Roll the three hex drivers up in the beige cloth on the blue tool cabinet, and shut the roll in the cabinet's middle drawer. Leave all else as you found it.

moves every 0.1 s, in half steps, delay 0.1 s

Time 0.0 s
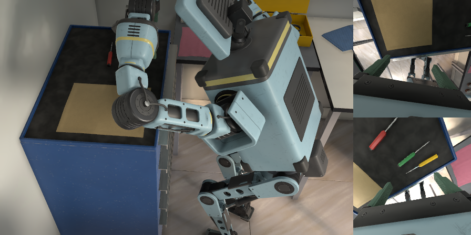C547 R478720573500600500542500591110e541682614 L480705496500600500542500591110e478681425

hold
B501502505
B503507518
B506514535
B508520550
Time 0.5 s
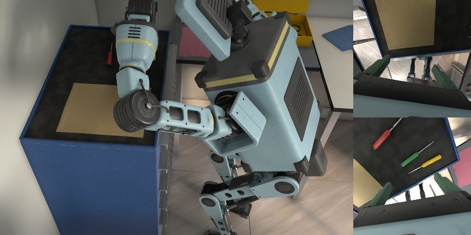C547 R474720569500600500539500592110e538682613 L479705492500600500539500592110e479681422

B510525561
B511527567
B511527567
B509525561
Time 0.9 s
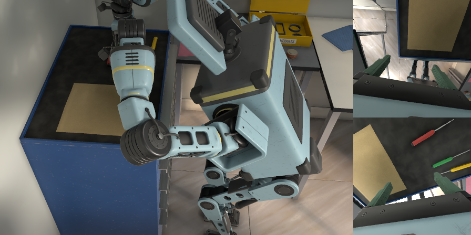C547 R456720538500600500521500598110e512682595 L474705463500600501521499598110e487681397

B508520551
B506514536
B503507519
hold
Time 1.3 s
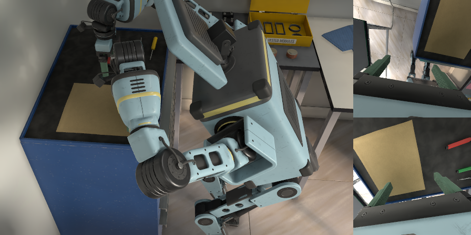C547 R446720513500600501508499600110e492682575 L475705442500600501508499600110e497681375

hold
hold
hold
hold
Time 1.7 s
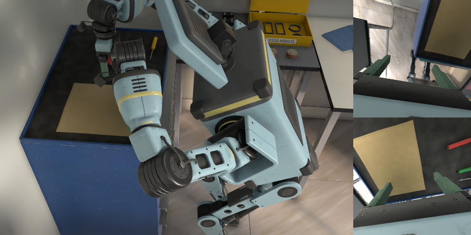C547 R446720514500600500508500600110e491682574 L475705442500600500508500600110e498681374

hold
hold
R505502513500508500460 L488504498500500502460
R510504529500518500460 L473510494500500502460
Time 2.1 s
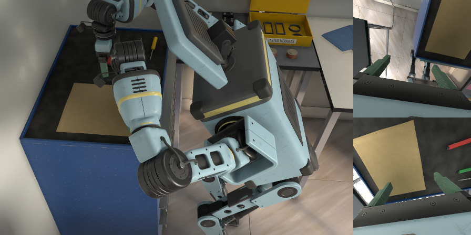C547 R446720514500600500508500600110e491682574 L475705442500600500508500600110e498681374

R517508555500536500460 L451518492501500504460
R525512577500550500460 L430524492501500506460
R530516590500558500465e546502583 L417530489500500508460
R531516596500562500500e552502582 L409532485500500510462
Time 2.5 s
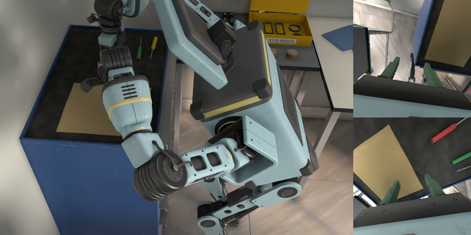C547 R451722527500600500537500593058e495682585 L463710440497600501508499600057e496684375

R533518597500564500500e555510581 L408532483500498510500
R533522595500564500500e556514575 L407532485500498508500
R532528592500562498500e552530572 L407532485500500508500
R530532592500560500500e550544572 L407532485500500510500
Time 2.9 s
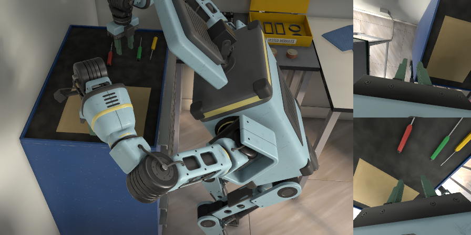C547 R458727548500600500575500566045e507684602 L443716437490600501507499600026e491689377

R530536592500560500500 L411530486500500510500
R530536590500558500500 L421526488500500510500
R528538581500554498500 L443520490e487506516
R524540570500546500500e544546542 L462512494499500504500
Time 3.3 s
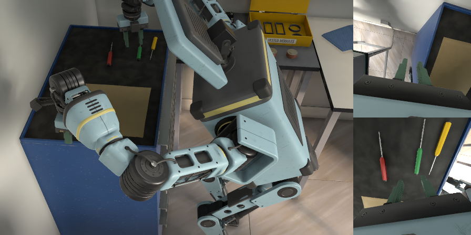C547 R464734567500600500596500527045e519693617 L425723434484599501507500600026e486692380

R517542546500530500500 L482504498
R507542524500516500500
R502532509
R500520502
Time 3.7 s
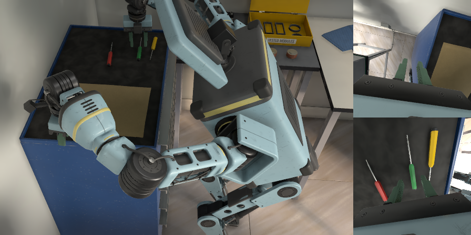C547 R467743576500600500600500508045e526701624 L422724434483599501508500600026e485692382

R500508500
R500502500
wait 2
R500502498500502500500
R501506496500506500500
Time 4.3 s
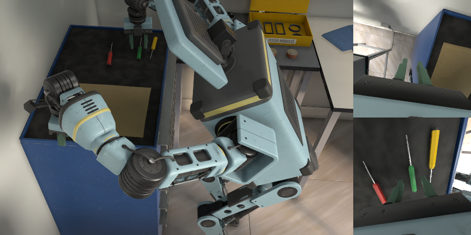C547 R467745576500600500600500508045e527702624 L422724434483599501508500600026e485692382

R499510494500510500500
R500510492500512500500
R502510492500510500500
R501510496500506500500
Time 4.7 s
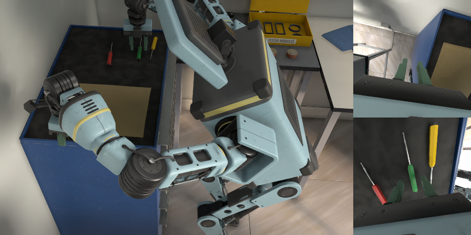C547 R467747575500600500600500501045e526703624 L422724434483599501507500600026e485692382

R500510500
R500512500
R500512500
R500512500
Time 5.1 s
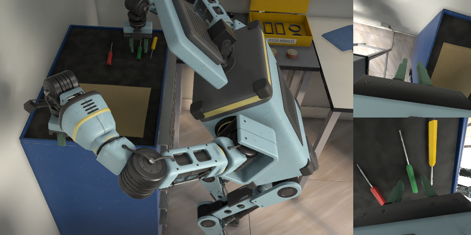C547 R468749574500600500600500499045e526703624 L422724434483599501507500600026e485692382

R500510500
R500512500
R500512500
R500512500
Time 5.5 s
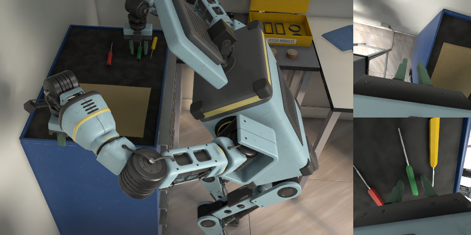C547 R467751574500600500600500499045e526704624 L422724434483599501507500600026e485692382

R500512500
R500500500
hold
hold
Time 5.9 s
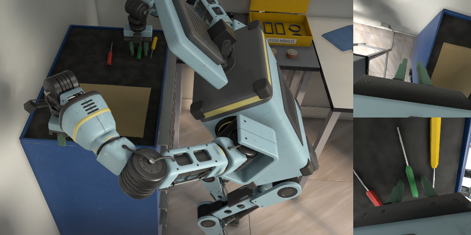C547 R468753574500600500600500499045e526705624 L422724434483599501507500600026e485692382

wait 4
R500498500
R500498500500500500464
R500498500
hold
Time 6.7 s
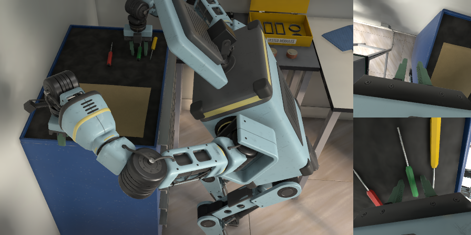C547 R468752574500600500600500499036e526705624 L422724434483599501507500600026e485692382

hold
hold
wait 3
R500490500
R500478500
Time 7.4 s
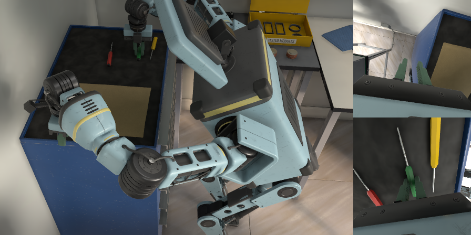C547 R468752574500600500600500499015e526705624 L422724434483599501507500600026e485692382

R500460500500502500500
R497448495500508500500
R489450483500524500500
R478464467500542500500
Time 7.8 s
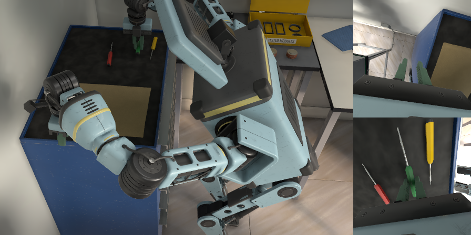C547 R467745574500600500600500496015e525702623 L422724434483599501507500600026e485692382

R469480455500558498500e460466467
R462490445500570500500e453466460
R459494440500578500500e452468455
R459496440500580500500e453472453
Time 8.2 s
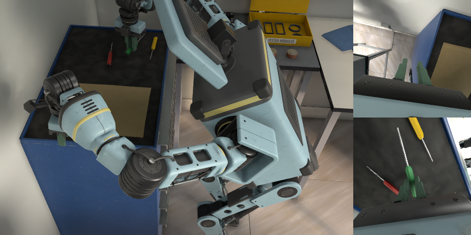C547 R461739565500600500590500457015e517696617 L422724434483599501507500600026e485692382

R459494440500578502500e457472452
R459494442500578502500e459474451
R459494440498578500500e460476447
R459494440498578500500e461476443
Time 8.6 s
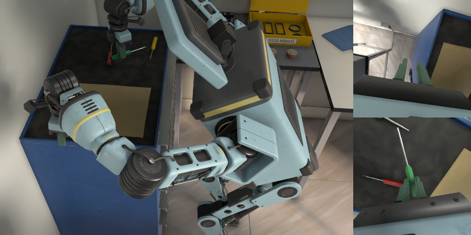C547 R451738551500600500545500411015e507690606 L422724434483599501507500600026e485692382

R459496440500578500500
R459498440500578502500
R459502442500578502500
R459504442500580500500
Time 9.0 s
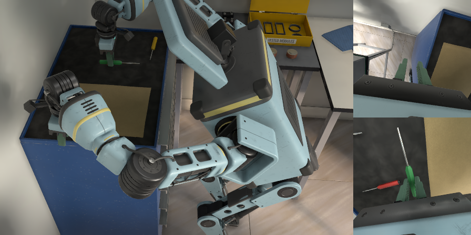C547 R442737538500600500489500401015e499685593 L422724434483599501507500600026e485692382

R459506440500580500500
R459508440500578500500e472490429
R459508440500578500500e474494427
R459508440500578502500e475498425
